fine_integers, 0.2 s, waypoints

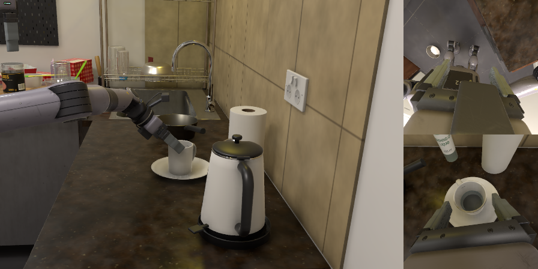R 700 -358 108, 62 -34 -70, -46 -89 2, 94. L 335 -66 404, 0 0 -100, 0 -100 0, 94. Camera -211 -1156 528, 76 57 -31, 61 -79 4
69995,-35832,10754,26502,-6422,11013,9400,33526,-6554,40392,31408,13,-9,9400

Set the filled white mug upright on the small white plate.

67692,-34588,14754,26416,-6535,10916,9400,33524,-6563,40404,31407,21,5,9400
